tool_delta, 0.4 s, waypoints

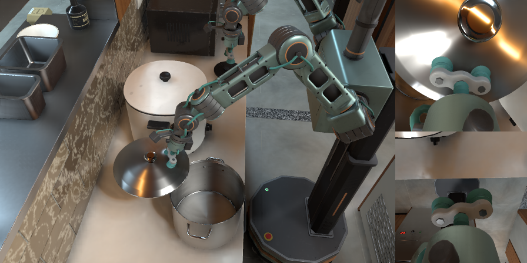R 122 771 1082, 0 100 0, -13 0 99, 40. L -87 872 675, -30 95 -7, -22 0 97, 0. Camera 1123, 0 74 67, 100 0 0

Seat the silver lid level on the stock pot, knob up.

R499500500500500500500 L423451475499499504500
